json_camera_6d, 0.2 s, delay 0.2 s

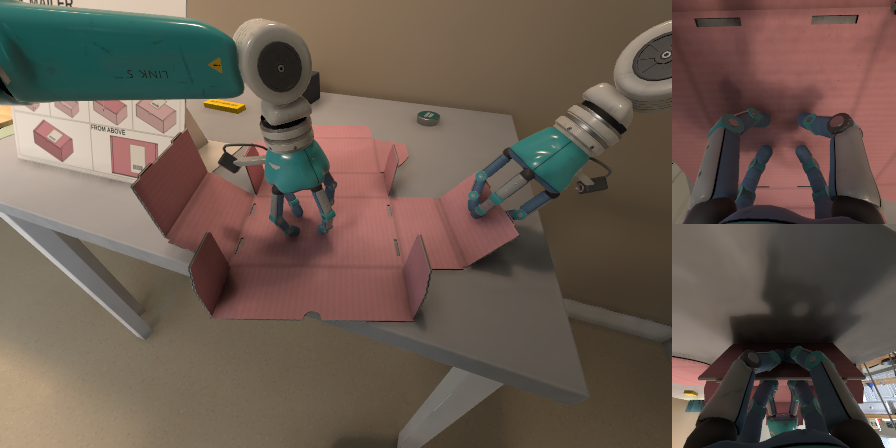R 210 -20 394, -52 61 60, -62 21 -76, 2, tips 0 -7 123, 8 0 123, 0 8 124, -8 0 123. L -41 -9 419, 12 72 68, -68 -44 59, 43, tips 0 28 123, 28 0 123, 0 -28 123, -28 0 123. Base. Head 2 44. Camera 1100, 0 -73 -69
{"right": {"position": [0.210, -0.020, 0.394], "rotation": [0.585, 0.765, -0.270, -0.620, 0.207, -0.757], "gripper": 0.002, "thumb": [0.000, -0.007, 0.123], "index": [0.008, 0.000, 0.123], "middle": [0.000, 0.008, 0.124], "ring": [-0.008, 0.000, 0.123]}, "left": {"position": [-0.041, -0.009, 0.419], "rotation": [-0.725, 0.531, -0.439, -0.678, -0.441, 0.587], "gripper": 0.043, "thumb": [0.000, 0.028, 0.123], "index": [0.028, 0.000, 0.123], "middle": [0.000, -0.028, 0.123], "ring": [-0.028, 0.000, 0.123]}, "base": [0.000, 0.000, 0.000], "head": [0.043, 0.760]}

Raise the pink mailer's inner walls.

{"right": {"position": [0.194, -0.038, 0.377], "rotation": [0.666, 0.633, -0.395, -0.700, 0.346, -0.625], "gripper": 0.000, "thumb": [0.000, 0.009, 0.112], "index": [-0.017, 0.000, 0.105], "middle": [0.000, -0.018, 0.105], "ring": [0.015, 0.000, 0.106]}, "left": {"position": [-0.040, -0.005, 0.421], "rotation": [-0.724, 0.533, -0.438, -0.678, -0.436, 0.591], "gripper": 0.045, "thumb": [0.000, 0.030, 0.124], "index": [0.029, 0.000, 0.124], "middle": [0.000, -0.028, 0.123], "ring": [-0.029, 0.000, 0.123]}, "base": [0.000, 0.000, 0.000], "head": [0.043, 0.760]}
